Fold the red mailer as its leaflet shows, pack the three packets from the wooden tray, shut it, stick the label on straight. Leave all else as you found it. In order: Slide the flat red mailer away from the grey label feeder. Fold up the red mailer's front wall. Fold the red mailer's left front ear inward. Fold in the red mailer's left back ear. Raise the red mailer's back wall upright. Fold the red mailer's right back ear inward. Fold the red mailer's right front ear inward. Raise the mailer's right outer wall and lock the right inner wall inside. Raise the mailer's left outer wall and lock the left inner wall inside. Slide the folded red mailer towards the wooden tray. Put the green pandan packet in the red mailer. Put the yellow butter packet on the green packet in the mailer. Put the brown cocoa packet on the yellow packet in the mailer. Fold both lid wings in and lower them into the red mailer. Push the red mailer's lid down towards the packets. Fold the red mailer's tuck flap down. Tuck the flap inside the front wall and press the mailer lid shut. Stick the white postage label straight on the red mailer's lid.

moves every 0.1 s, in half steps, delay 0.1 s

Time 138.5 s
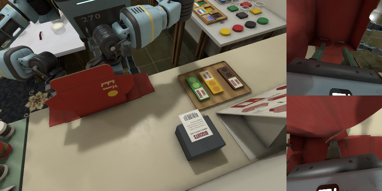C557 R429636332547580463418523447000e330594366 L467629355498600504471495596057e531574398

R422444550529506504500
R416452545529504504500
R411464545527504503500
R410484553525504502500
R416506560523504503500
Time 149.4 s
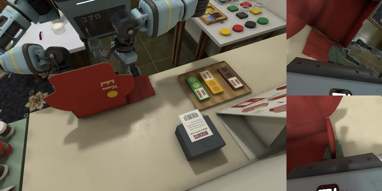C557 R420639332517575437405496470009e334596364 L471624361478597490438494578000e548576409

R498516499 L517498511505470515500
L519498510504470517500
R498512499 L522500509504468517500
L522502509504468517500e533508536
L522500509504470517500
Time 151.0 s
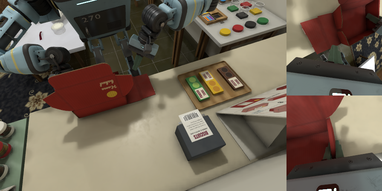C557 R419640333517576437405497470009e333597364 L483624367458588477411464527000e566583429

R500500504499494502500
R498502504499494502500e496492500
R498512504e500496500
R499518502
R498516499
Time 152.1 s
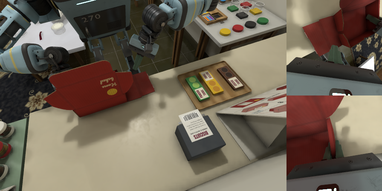C557 R419640334520576438406497466009e332596365 L485625369458588477410463523000e567584432

L552550542512468507500e531510572
L542558533514468508500e521510559
L536560524514468508500
L522558516512468507500
L508558506512470507500
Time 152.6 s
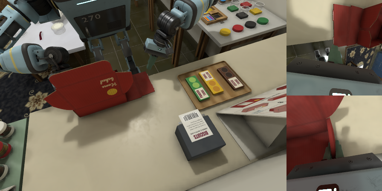C557 R419640334520576438406497466009e332596365 L498639380459587474411455491000e575588450

L484554491508476506500
L466544483505482504500
L469500485493488506500
L482454490482488507500
L486434487473486508500
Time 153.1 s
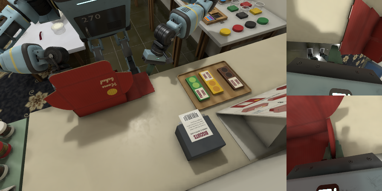C557 R419640334520576438406497466009e332596365 L495649379459586470418451471000e573595449

L485436479470484505500e506490511
L487440460472482499500
L488442441474482494500
L484442430474482489500
L478442428477482484520
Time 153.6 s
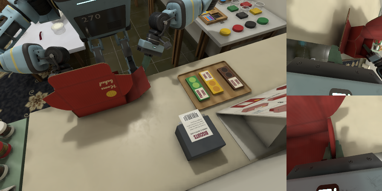C557 R419641334518576438405496468010e333596365 L491632371465575444423443472000e573593448

L477450432483486478500
L478460434489488474540e454478409
L476472444495490472500
L471482455495492470522
L461488468500496470500
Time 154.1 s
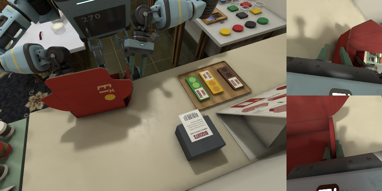C557 R419641334516576438405495468011e334596364 L485620354487571431415456470041e562590425

L454492476504498471500
R500512500498496499504 L454498481507498473500
L459506485509500473500e431476443
L464516487508500475500e437482454
L469524487508500477500e440492462
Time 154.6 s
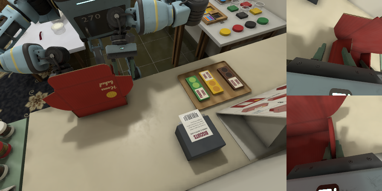C557 R419641334518576438406495467010e333596364 L474618348508574433407481468052e544584406

L474534489509500480500e448498469
L480542491509500480500e454504476
L486542492505500487500e467514486
L492540494502500496496e484518496
L494540498e494520500
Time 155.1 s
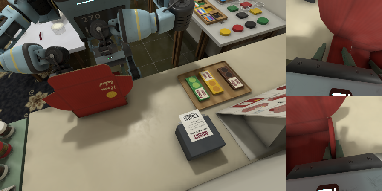C557 R419641334518576438406496467010e333596364 L468626346522575438406500467052e531584399

L498542499500500500491e497520501
L501540498
L504538500503500499491
L506530500504500495500
L504522502504500491490
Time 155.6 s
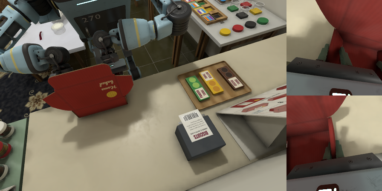C557 R419641334518576438406495466010e333596364 L468636346522575438406500467033e530589399

L508512501503500493476
L509510504
L513510501
L514510502
hold
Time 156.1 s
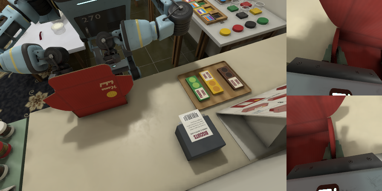C557 R419641334519577439406496466010e332596365 L469638347522575437405501469014e532590400

hold
L505520498
L505528498504494495500
L505536498504492495500
L504536500e486512496
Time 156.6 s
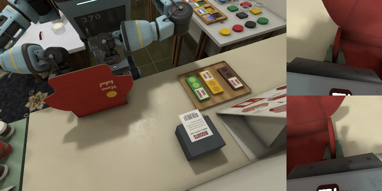C557 R419641333519577438406496466010e332596365 L470639347523575438405503468012e532590400

L503536499e486510496
L503538499502492496500
hold
L503534497
hold
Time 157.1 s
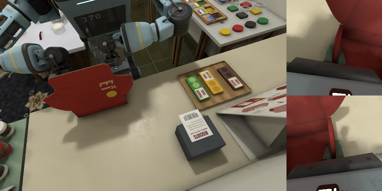C557 R419641334519576438406496466010e332596365 L470641347523577440406503467011e532591400

hold
hold
R503504499497500501500 L502514496499496497500
R506498496500500500500 L504498495500500500500
R527496488 L525492487
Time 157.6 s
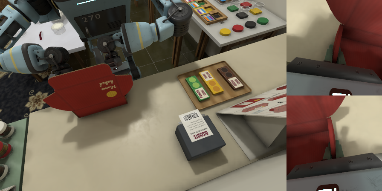C557 R419641334519576438406496466010e332596365 L470641347522578441405502467011e532591400

R550494480 L548492479
R559496479499498502500 L558494477e534486517
R559498479 L558496477497496497500e532484516
R559498479501496503504 L558496475
R559498479 L560498476
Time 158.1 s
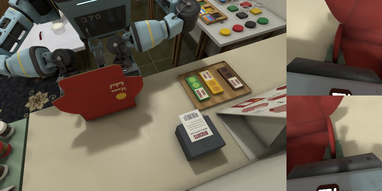C557 R430640328519576438406497467009e343598359 L481641343521578441405502468010e540589405

R561500480e560496477 L560498476499494497500
R561502480e558498481 L560498477
R561502480499496502500e556502485 L560498477
R559504479 L558502477
R551504482501496503500 L550504480499496497500
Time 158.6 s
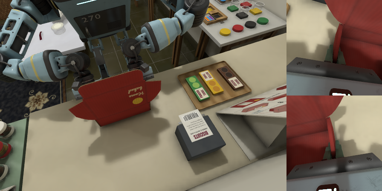C557 R446640322520576438406497466009e358599354 L496641337522578441406502467010e549587411

R538504488 L539504486
R522502494499496502500 L522504490499496497500
hold
R504502502
L503504497
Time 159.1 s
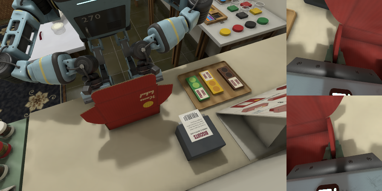C557 R454641319521577439406497465009e366600353 L504641335523578441406502466010e552587414

R503502503497498501516 L503502497499496497516
R502498505 L503498499
R499488508501498503500 L500492504
R492456523515498506500 L495476513504502500500e504478500
R488428538527496509505 L491460520512506503500
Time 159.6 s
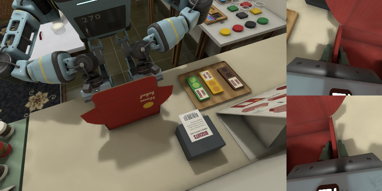C557 R453639320520578441407496464025e366599353 L504640335524578442406503465026e552587413

R489440532522484509500 L492456525517508505500
R492466518511470509500e480470496 L492454525519508506500
R493478510506464507500e477474499 L493436521517504507500
R494480508504464506500 L499418519517500507500
R493480506504464506500 L525422524518498508500
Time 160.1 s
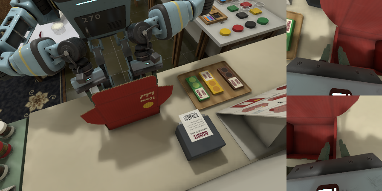C557 R451627326524587457418495444030e363590351 L502625341516587453404502471026e554578414

R492480503506464507500 L554438527519498506500
R492480503505464509500 L579462529519498506500e540474545
R492482503503464508500 L590484527518496508540e542488550
R489482500504464506500 L595504523518496508500e538502549
R488482497504464506500 L596516519517498505500e531506544
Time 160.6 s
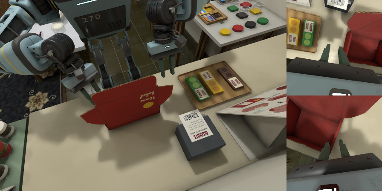C557 R449622327530590469442492419030e358586351 L520613348511594469405501469034e562570423

R488484497504464506500 L592526513517498505500
R486484496506464507500 L590536512517496507500
R485484494506464507500 L587548509518496508500
R486484492503464508500 L580556506521496507500
R484486491503464508500 L563570501525496508500
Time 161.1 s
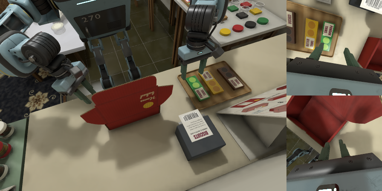C557 R445617326533593484472493404030e355583352 L544623352505599485406500466066e568574432

R484486491504464506500 L542574498527496509500
R483484489504462506500e503484497 L522550499517498505500
R482486486503462508500e506482496 Le495500491
R482484486503464508500 L502500501500500500500
R480486485504464506500 L500498500
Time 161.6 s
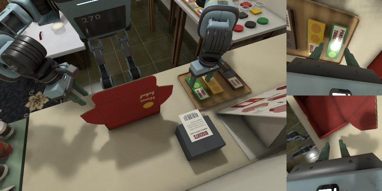C557 R440613323529596498507496400030e355579351 L552634352500600500407500464066e565579428

R479488482504464506500
R479490482504466506500
R488492488502478505500
hold
hold
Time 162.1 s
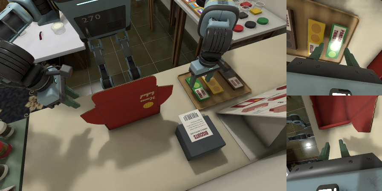C557 R436610319523597508533500406030e359577350 L552635352500600500407500464066e565579428

hold
hold
hold
R498498504 L500498500
hold
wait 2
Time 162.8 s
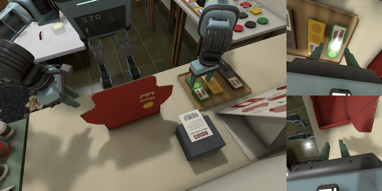C557 R436610320523597508533500406030e359577350 L552634352500600500407500464066e565579428

L498522499500502500494
L495540496500506500500
L497542497
L499532497
L500518500
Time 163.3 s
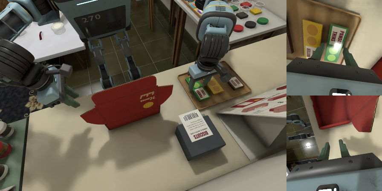C557 R436610320523597508533500406030e359577350 L551641351500600500406500467060e565582427

hold
hold
L500498500500500500487
hold
hold
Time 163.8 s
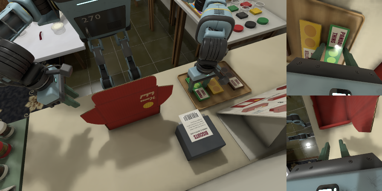C557 R436610320523597508533500406030e359577350 L552643351500600500406500467053e565583427

hold
L500496500
L500476500
L498454499500502500500
L497448501500516500500
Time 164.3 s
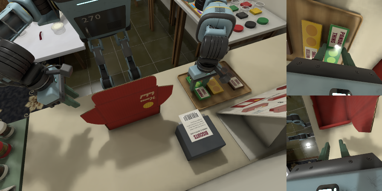C557 R436610320523597508533500406030e359577350 L552639351500600500406500467048e565582427

L496456505500530500500e504474506
L491462505500538500500
L484466506500540500500
L476470510500538500500
L473472508500538500500
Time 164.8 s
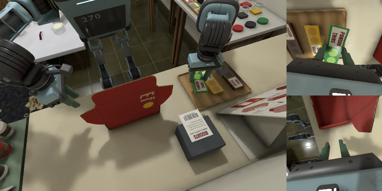C557 R436610320523597508533500406030e359577350 L549628352500600500400500496048e565576428

L465474507500538500500
L456478505500538500500
L451480503502538501500
L444482500502538501500
L436486497500538500500e482488475
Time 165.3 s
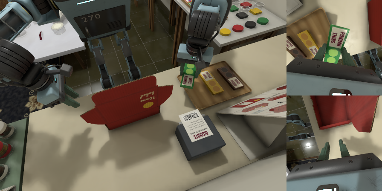C557 R436610320523597508533500406030e359577350 L538622354500600500405500532048e565574427

L431488495500538500500e480488474
L424490490500538500500e472492464
L421494486500538500500e468496463
L416494482500538500500e461496458
L413498480500538500500e456498455
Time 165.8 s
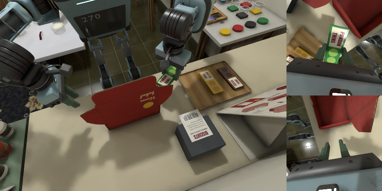C557 R436610320523597508533500406030e359577350 L518619351500600500423500563048e558572419

L412500476500538500500e449498452
L414500472499538502500
L415504470499538502500
L418504468500538500500
L421508466500536500500
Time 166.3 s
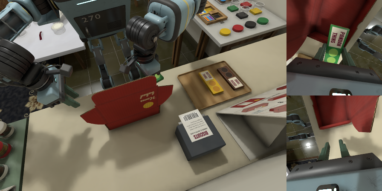C557 R436610320523597508533500406030e359577350 L494620344500600500450500587048e544572406

L424510464500530500500
L432516460498518499500e430502466
L443520461e434500472
L467512475
L491504492
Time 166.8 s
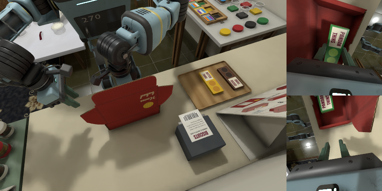C557 R436610320523597508533500406030e359577350 L476623334500600500467500594048e525573396

hold
L502500501
L500504500
L501530498
L502560496
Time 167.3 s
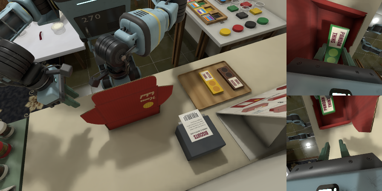C557 R436610320523597508533500406030e359577350 L476625334500600500467500594048e523573395

L502574494
L502572496
L501554498
L500536500500500500511
L500516500
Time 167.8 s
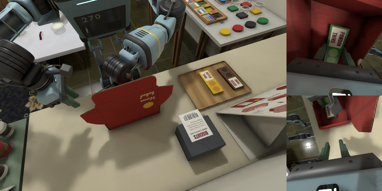C557 R436610320523597508533500406030e359577350 L477642333500600500467500594048e523583395

hold
L500500500
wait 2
L498458506e505470498
L499416513
L523408523
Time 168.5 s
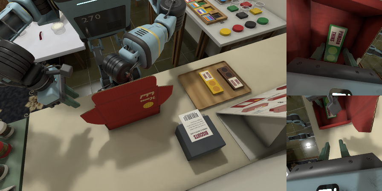C557 R436610320523597508533500406030e359577350 L476637334500600500467500594059e523582395

L551428533
L574448536502492501500
L580468536502484501500
L583480535500476500500e573488544
L584488533500468500500e565488543
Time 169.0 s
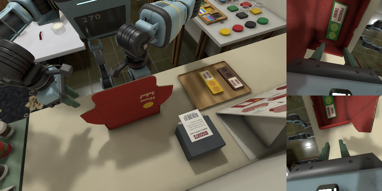C557 R436610320523597508533500406030e359577350 L492622343500600500459500591059e538574402

L587492530500464500500
L590496529502462501500
L592500528502464501500
L594502529500464500507
L593504526501464498500e547498553
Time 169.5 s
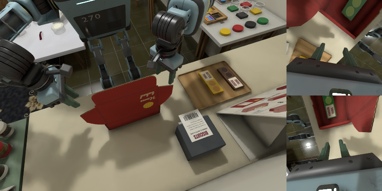C557 R436610320523597508533500406030e359577350 L517620351500600500431500572059e555573415

L590504523501462498500e539496547
L589506520500462500500e532502542
L586510517500464500500e530504543
L583516515500464500500e524506536
L579516514500464500500e520506530
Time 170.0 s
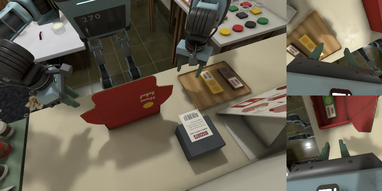C557 R436610320523597508533500406030e359577350 L541622357500600500410500545066e566573429

L572514509500464500500
L567518507500464500500
L559516503500464500500
L553520503500462500500
L545522502501462498500
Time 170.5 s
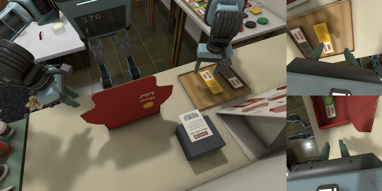C557 R436610320523597508533500406030e359577350 L559627359499600500401499512066e570575435

L537522500501464498500
L527520498500464500500
L520522498500464500500
L514520497500468500500
L507516499498476499500e501500503
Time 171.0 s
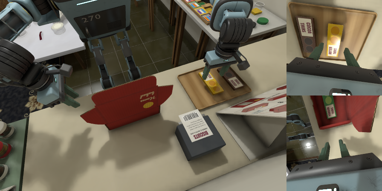C557 R436610320523597508533500406030e359577350 L567633359500600501403500477066e570578436

L503508499498486499500
L500502500
hold
hold
L500520500500500500496
L499540497500498500500
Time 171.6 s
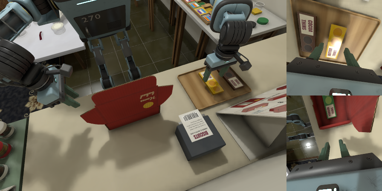C557 R436610320523597508533500406030e359577350 L568634358500600500405500469066e570578436

L499542497
L498532499
L499518502
L500506500
hold
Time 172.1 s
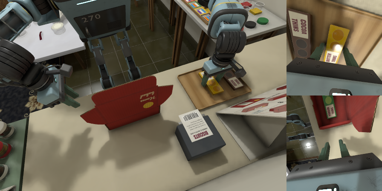C557 R436610320523597508533500406030e359577350 L568643358500600500405500468062e570582436

L500500500500500500484
hold
hold
hold
L500494500
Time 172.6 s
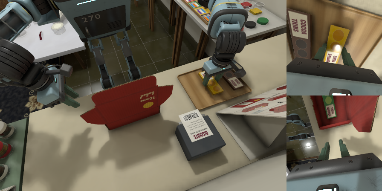C557 R436610320523597508533500406030e359577350 L568643358500600500405500468048e570582436

L500474500
L500452500500502500500
L496448500500516500500
L491456501500530500500
L482462501500538500500e501478498
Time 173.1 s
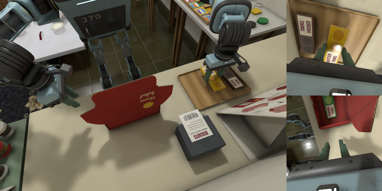C557 R436610320523597508533500406030e359577350 L567634358500600500403500475048e570579436

L472468504502540501500
L462470501502538501500
L454472500500538500500
L444474498500538500500
L438478498500538500500
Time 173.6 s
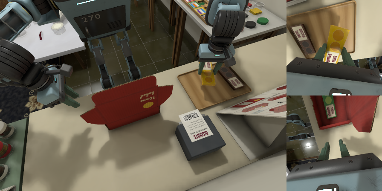C557 R436610320523597508533500406030e359577350 L558625359500600500401500512048e570575435

L431482495500538500500
L421482491500538500500e485488474
L416486488500536500500e481488468
L410488486500538500500e475492461
L406490482502538501500e466494453
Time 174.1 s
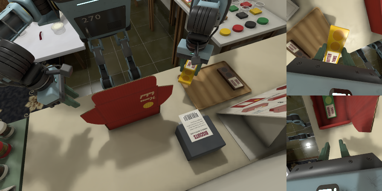C557 R436610320523597508533500406030e359577350 L537621356500600500411500545048e566573429

L403490478500538500500
L402496476500538500500
L401500473499538502500
L400500469499538502500
L403502468500538500500e435494442
